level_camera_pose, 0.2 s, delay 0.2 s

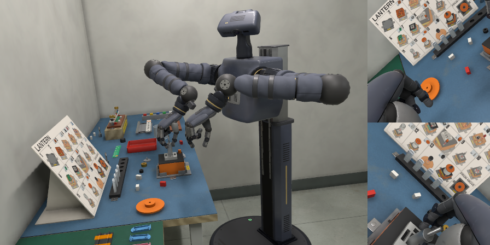R -97 435 1284, 0 100 -1, -97 0 -25, 11, tips 13 34 124, 24 61 125, 6 59 125, -10 42 56, -22 42 51. L 19 363 1053, -1 100 0, 100 1 0, 15, tips 15 -26 125, 15 -68 125, 6 -43 74, -10 -40 66, -21 -39 60. Base. Camera 555, -2 26 97, 100 9 0
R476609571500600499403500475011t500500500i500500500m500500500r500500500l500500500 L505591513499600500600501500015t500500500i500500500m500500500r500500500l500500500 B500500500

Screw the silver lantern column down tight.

R476609571500600500400500501000t506517494i499493498m500494497l501500500 L504591513499600500600501500014i500501500r500500499
